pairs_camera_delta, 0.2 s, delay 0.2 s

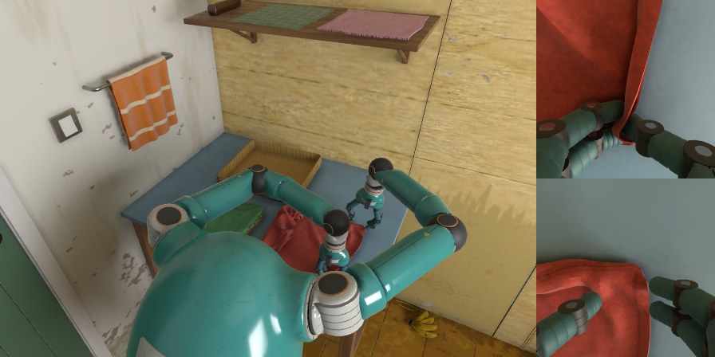R 324 147 1260, -8 75 66, 91 33 -26, 39, tips 0 -29 145, 12 27 147, -12 27 147. L 194 308 1113, 4 81 59, 85 28 -45, 0, tips 0 4 142, 12 -7 144, -12 -6 144. Base. Camera 1718, -4 -80 -60

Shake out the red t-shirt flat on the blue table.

R: position x=+5 y=+16 z=+9 rotation rx=+0.1 ry=-2.6 rz=-2.8 grip=+1 thumb thumb_x=+0 thumb_y=+0 thumb_z=+0 index index_x=+0 index_y=+1 index_z=+0 middle middle_x=+0 middle_y=+1 middle_z=+0 | L: position x=+0 y=+1 z=+1 thumb thumb_x=+0 thumb_y=-24 thumb_z=-16 index index_x=+0 index_y=+20 index_z=-11 middle middle_x=+0 middle_y=+19 middle_z=-10
